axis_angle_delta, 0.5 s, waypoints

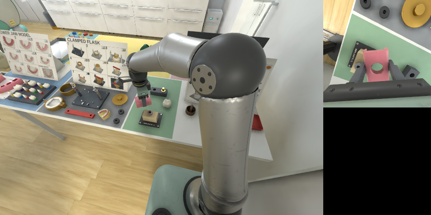R 394 357 112, 1 1 -100, 86 51 1, 55. Camera 5 166 606, 59 13 -80, 22 -98 0

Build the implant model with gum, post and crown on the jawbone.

position: -4.1 -4.9 -2.0; rotation: -0.01 0.01 -1.00 29.8; gripper: 4.2
